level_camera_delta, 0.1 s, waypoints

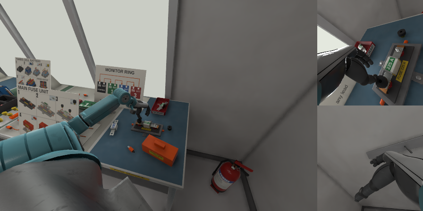R 544 204 37, 36 44 82, 91 0 -41, 96, tips 15 -12 123, 21 106 124, 4 106 125. L -96 502 532, 0 100 0, -71 0 -71, 34, tips 13 -25 123, 21 -74 125, 4 -74 125. Base. Head 44 38. Camera 562, 0 62 79, 100 0 0

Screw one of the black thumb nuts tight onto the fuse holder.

R500500499500500500500 L508502486500501500505t510506501i500499500m500500500 B500500500 E496500
